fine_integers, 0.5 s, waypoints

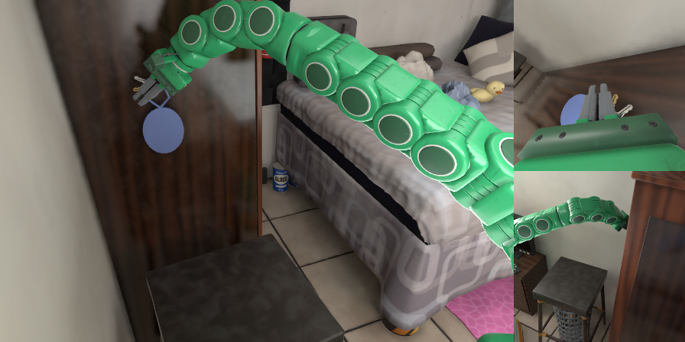R 971 -166 1187, 71 25 -66, 67 6 74, 7. Camera 361 502 1509, 36 -77 -52, -91 -41 -1
97066,-16623,118742,16310,19406,9921,740

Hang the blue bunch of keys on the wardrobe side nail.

97473,-16978,118099,16297,19410,9932,11
